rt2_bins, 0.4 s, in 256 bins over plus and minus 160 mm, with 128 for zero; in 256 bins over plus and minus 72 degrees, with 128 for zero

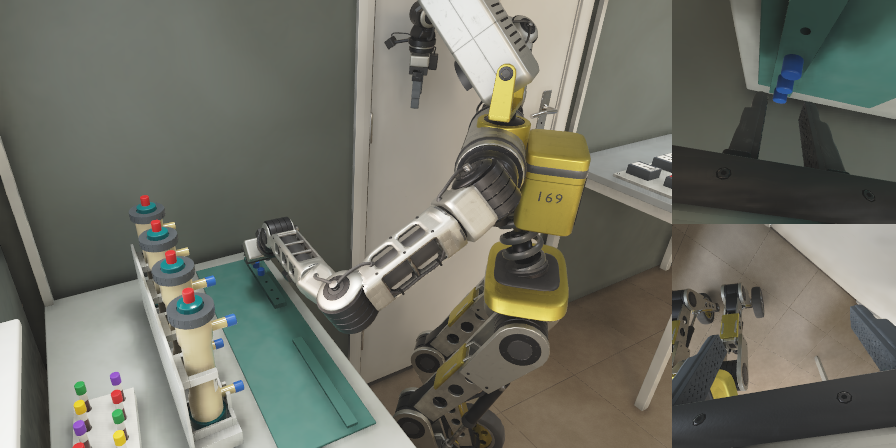R 275 -318 1156, 3 -7 -100, 13 -99 7, 110. L 558 100 828, 51 -50 -71, 70 72 0, 29. Base. Camera 39 1038 1503, 28 -83 -48, -94 -33 1

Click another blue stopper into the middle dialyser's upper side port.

0 128 128 128 128 128 128 0 128 128 120 128 128 128 187 128 128 128
